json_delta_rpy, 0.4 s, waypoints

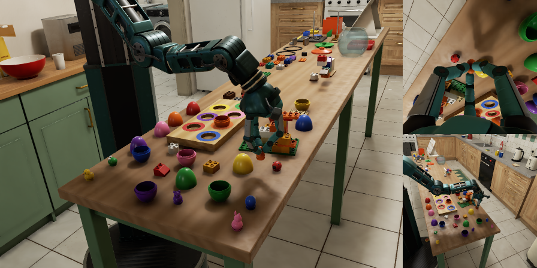R 446 429 77, 0 1 -100, -34 -94 -1, 10, tips 0 -10 152, 12 7 152, -15 9 152. Base. Camera 1240 278 487, -91 1 -41, 4 100 -8

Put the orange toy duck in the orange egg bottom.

{"arm": {"position": {"x": -143.9, "y": -30.6, "z": 29.8}, "rotation": {"roll": -0.1, "pitch": 0.2, "yaw": 17.6}, "grip": 0.00, "thumb": {"thumb_x": 0.0, "thumb_y": 2.5, "thumb_z": -1.2}, "index": {"index_x": -3.9, "index_y": -2.2, "index_z": -1.8}, "middle": {"middle_x": 4.3, "middle_y": -2.4, "middle_z": -1.7}}, "base": {"forward": -0.2, "left": 0.0, "turn_left": 0.0}}
